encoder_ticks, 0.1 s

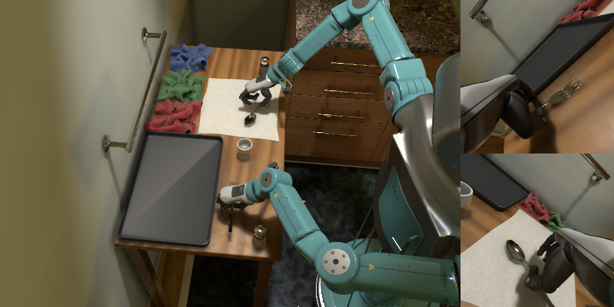R joints 10 107 -43 104 44 -11 76, 426 -554 35, 3 8 -100, 95 -31 0, 14, tips 17 26 106, 17 68 108, 6 43 74. L joints 80 -14 -92 61 29 -68 75, 561 -163 18, 7 -1 -100, -97 21 -7, 0, tips 18 -36 106, 20 -52 108, 7 -45 63. Torso joints 206. Base. Camera 635 428 1107, -7 -59 -81, -99 12 0
2156,3262,1564,3230,2547,1921,2909,14,17,26,106,17,68,108,6,43,74,2956,1886,1003,2742,2377,1272,2902,0,18,-36,106,20,-52,108,7,-45,63,206,0,0,2048

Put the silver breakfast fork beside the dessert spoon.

2130,3312,1574,3236,2580,1943,2907,14,17,26,106,17,68,108,6,43,73,2966,1888,1011,2762,2378,1254,2904,0,19,-39,105,20,-49,106,7,-45,63,206,0,0,2048
